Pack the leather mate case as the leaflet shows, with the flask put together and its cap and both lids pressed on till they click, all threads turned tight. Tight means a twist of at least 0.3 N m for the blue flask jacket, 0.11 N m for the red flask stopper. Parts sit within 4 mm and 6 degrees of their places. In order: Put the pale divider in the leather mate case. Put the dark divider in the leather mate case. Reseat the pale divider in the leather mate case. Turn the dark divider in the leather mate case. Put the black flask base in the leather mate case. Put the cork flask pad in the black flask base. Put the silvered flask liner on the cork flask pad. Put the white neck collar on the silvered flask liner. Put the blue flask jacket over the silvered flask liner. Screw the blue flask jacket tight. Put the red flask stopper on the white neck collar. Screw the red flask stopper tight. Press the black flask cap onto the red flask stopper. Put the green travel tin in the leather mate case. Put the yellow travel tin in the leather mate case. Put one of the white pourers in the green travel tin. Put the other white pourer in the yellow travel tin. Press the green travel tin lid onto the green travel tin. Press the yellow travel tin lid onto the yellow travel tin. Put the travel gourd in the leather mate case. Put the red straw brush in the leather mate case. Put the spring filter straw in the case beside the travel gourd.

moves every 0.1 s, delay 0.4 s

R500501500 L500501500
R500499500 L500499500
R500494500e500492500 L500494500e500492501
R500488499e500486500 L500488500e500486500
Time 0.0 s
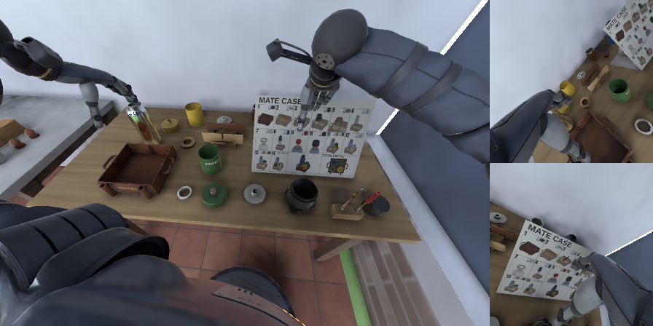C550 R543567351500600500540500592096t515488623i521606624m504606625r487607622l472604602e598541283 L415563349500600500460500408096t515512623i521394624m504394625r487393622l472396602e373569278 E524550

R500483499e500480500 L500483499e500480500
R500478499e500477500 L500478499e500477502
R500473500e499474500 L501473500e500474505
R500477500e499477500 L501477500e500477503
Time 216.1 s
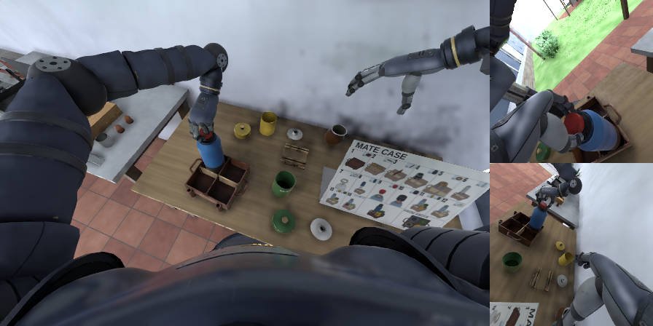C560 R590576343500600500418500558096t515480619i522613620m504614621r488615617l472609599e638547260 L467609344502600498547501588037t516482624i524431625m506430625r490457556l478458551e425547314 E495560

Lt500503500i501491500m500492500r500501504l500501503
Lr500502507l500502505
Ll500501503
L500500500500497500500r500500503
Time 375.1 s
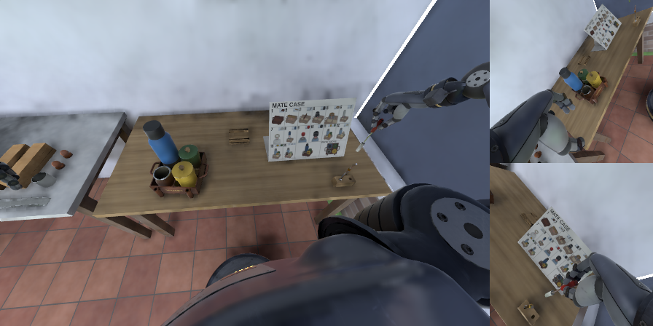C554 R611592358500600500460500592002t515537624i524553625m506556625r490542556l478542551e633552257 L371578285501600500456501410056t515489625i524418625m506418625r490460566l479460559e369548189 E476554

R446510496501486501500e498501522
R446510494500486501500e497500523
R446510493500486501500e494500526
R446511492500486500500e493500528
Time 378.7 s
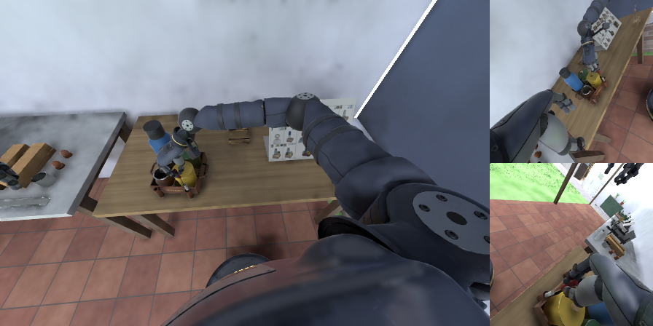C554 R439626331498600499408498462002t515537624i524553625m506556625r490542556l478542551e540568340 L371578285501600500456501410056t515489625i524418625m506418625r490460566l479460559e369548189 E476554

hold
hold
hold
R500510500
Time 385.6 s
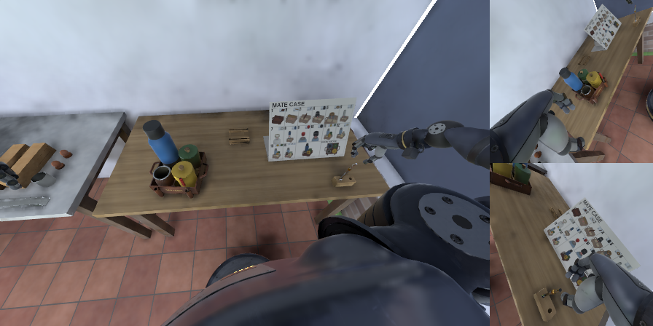C554 R614625348500600500441500581028t515525624i524568625m506568625r490540566l478539560e633548257 L371578285501600500456501410056t515489625i524418625m506418625r490460566l479460559e369548189 E476554

R500518500500501500500
R500525501
R500529500
R500530500
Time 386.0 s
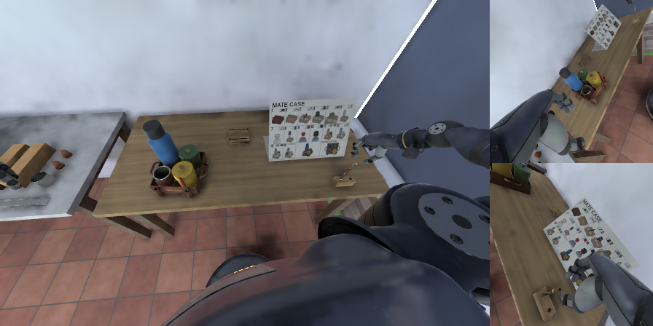C554 R614626348500600500441500581028t515525624i524568625m506568625r490540566l478539560e633548258 L371578285501600500456501410056t515489625i524418625m506418625r490460566l479460559e369548189 E476554

R500528500
R501522500
R500515500
R500508500
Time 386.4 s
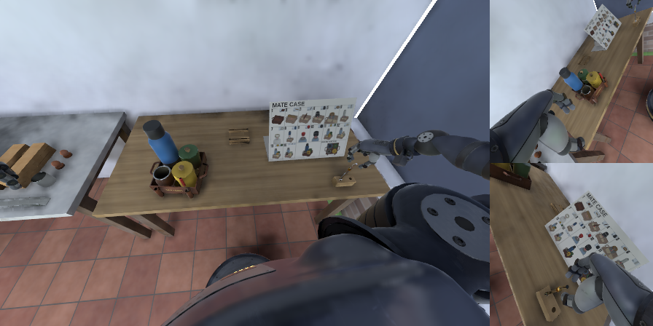C554 R614635348500600500442500581028t515525624i524568625m506568625r490540566l478539560e633550260 L371578285501600500456501410056t515489625i524418625m506418625r490460566l479460559e369548189 E476554

hold
hold
Rt500504500i500495500m501496500
Rt500505500m501495500
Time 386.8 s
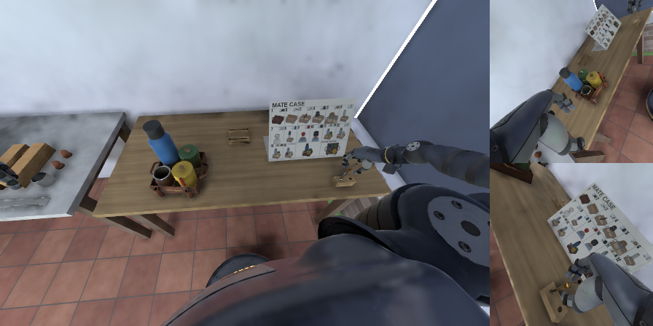C554 R615644348500600500442500581028t515525624i524568625m506568625r490540566l478539560e633554264 L371578285501600500456501410056t515489625i524418625m506418625r490460566l479460559e369548189 E476554

Rt500505500i500494500m500495500
Rt500504500i500494500m500495500
Rt500504500i500494500m500495500
Rt500504500i500494500m500495500
Rt500505500i500494500m500494500
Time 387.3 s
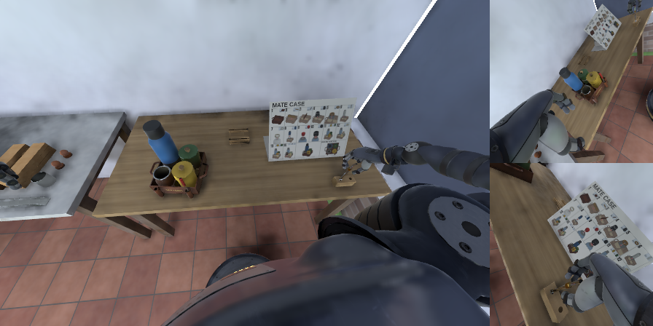C554 R614645348500600500442500581022t515528624i524564626m507565625r490540566l478539560e633554264 L371578285501600500456501410056t515489625i524418625m506418625r490460566l479460559e369548189 E476554

Rt500505500i500494500m500494500
Rt500501500i499495500m500494500
Rt500504499i499497499m500498499
Rt501509497i499497498m499497498r500500498l501500498
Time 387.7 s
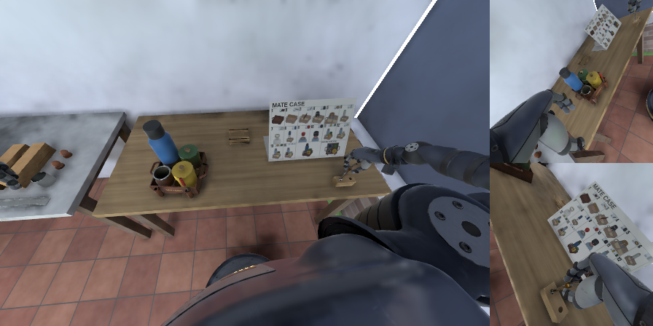C554 R614645348500600500442500581008t515534624i524556626m506558626r490540566l478539560e633554264 L371578285501600500456501410056t515489625i524418625m506418625r490460566l479460559e369548189 E476554

Rt501515495i499496497m499496497r500500497
Rt501512496i499499498m500497497r500500497l501500497
Rt501508497m500497498r500500497
R500501500t501507498m500496498r500500497l500500497
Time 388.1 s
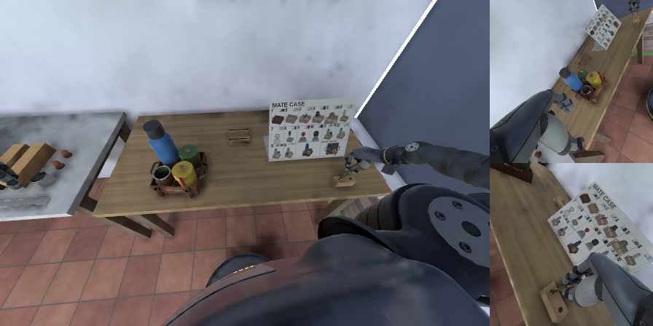C554 R614645348500600500442500581005t515534625i524553626m507554626r490540566l478539560e633554264 L371578285501600500456501410056t515489625i524418625m506418625r490460566l479460559e369548189 E476554

Ri499496499m500495498r500500497
Rr500500497l500501498
R500499500t500507498r500501497l501501498
R500490500l500501498
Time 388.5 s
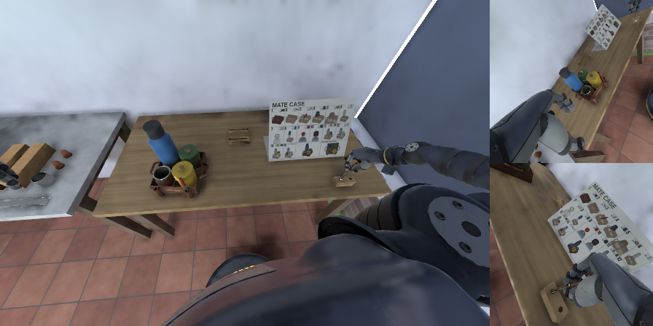C554 R614645348500600500442500581003t515537624i524554625m506556625r490540562l479539557e633554264 L371578285501600500456501410056t515489625i524418625m506418625r490460566l479460559e369548189 E476554

R500480499i499496498l500501498
R500475499t500508497r499501499
R499473500m499494497l500501499
R496473501r500501499l500501499
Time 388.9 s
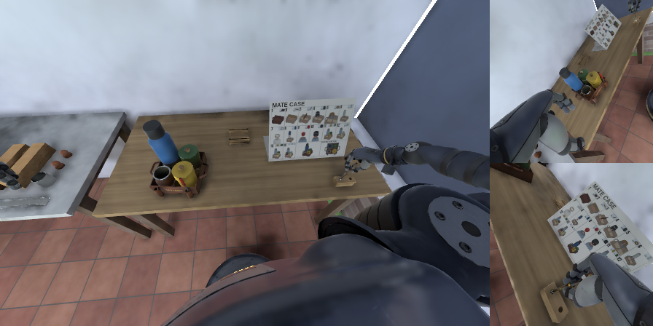C554 R614644348500600500442500581003t515537624i524553626m506556625r490540558l479540554e633554264 L371578285501600500456501410056t515489625i524418625m506418625r490460566l479460559e369548189 E476554

R490476501500501500500t500508498r500502499
R473485502500502500500i499495499e500489498
R456493504500504500500 Le500499500
R448498506500505500500t501509497
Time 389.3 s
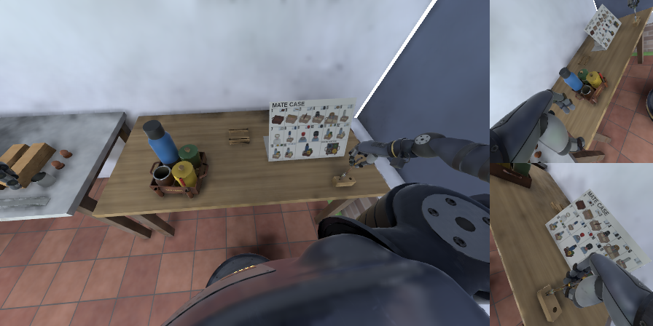C554 R614634348500600500442500581003t515537624i524553625m506556625r490541557l478541552e633550260 L371578285501600500456501410056t515489625i524418625m506418625r490460566l479460559e369548189 E476554

R445502505500505501500
R444502505500505501500t501511497i498495498m500493498
R445503504499505501500t500510497
R446503505500505500500
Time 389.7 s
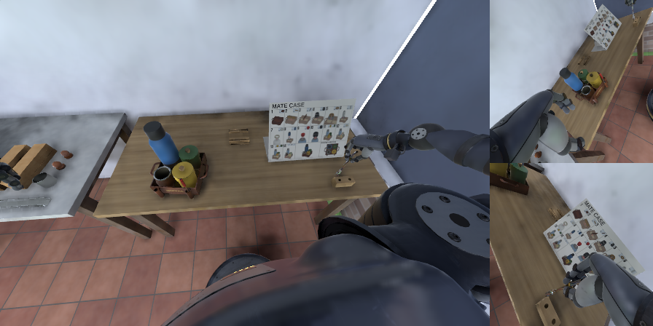C554 R600627349501600500445500584003t515537624i524553626m506556625r490543556l478542551e633544263 L371578285501600500456501410056t515489625i524418625m506418625r490460566l479460559e369549189 E476554

R446503506501505500500
R446502506501506500500
R446502506500506500500
R446502506500505500500
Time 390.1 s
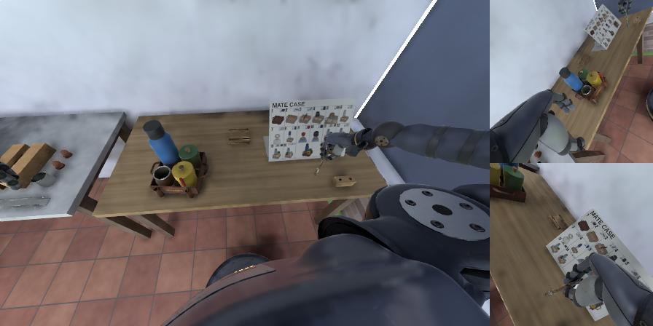C554 R579627351500600499450501587002t515537624i524553626m506555626r490543556l478542551e632543272 L371578285501600500456501410056t515489625i524418625m506418625r490460566l479460559e369548189 E476554

R449502505500505500500
R458502504500504501500
R470502502500503501500
R485502501
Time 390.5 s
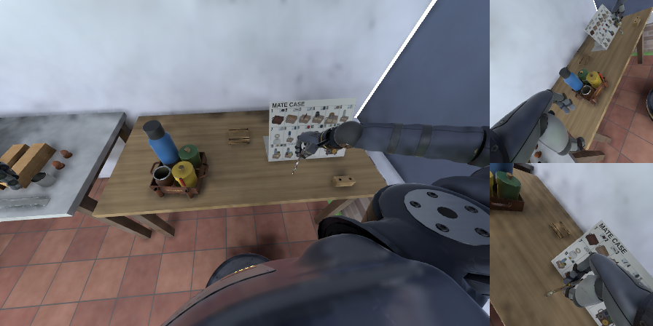C554 R555628354500600500457500590002t515537624i523553626m506555626r490543556l478542551e628551290 L371578285501600500456501410056t515489625i524418625m506418625r490460566l479460559e369548189 E476554

R495501500
hold
hold
hold
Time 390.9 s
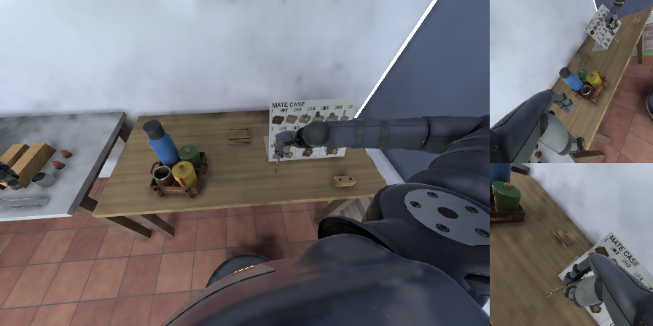C554 R536628355500600500463500593002t515537624i523553626m506555626r490543556l478542551e619557306 L371578285501600500456501410056t515489625i524418625m506418625r490460566l479460559e369548189 E476554

B500500509
B500500524
L499501499 B500500541
L498501498 B500500553
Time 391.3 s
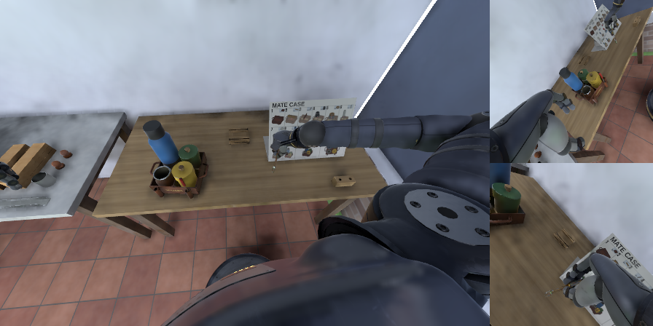C554 R535628355500600500463500593002t515537624i523553626m506555626r490543556l478542551e618557307 L371578285501600500456501410056t515489625i524418625m506418625r490460566l479460559e369548189 E476554

R498501499500500499500 B500500562
R498501500 L499501498 B500500567
B500500567
B500500563
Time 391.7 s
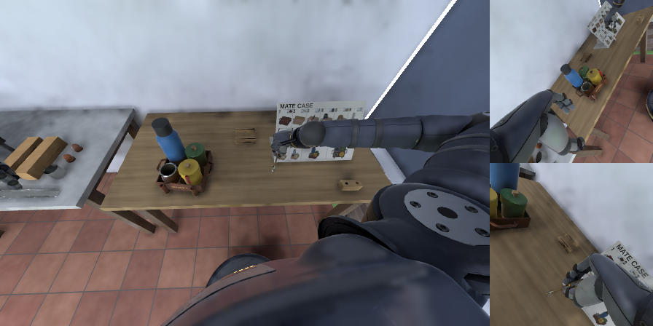C554 R535628355499600500463500593002t515537624i523553626m506555626r490543556l478542551e618557307 L371578285501600500456500410056t515489625i524418625m506418625r490460566l479460559e369548189 E476554

L501501500 B500500554
B500500542
R501501500 L501501501 B500500527
R502501500t499510497i499495498m500493496 B500500511
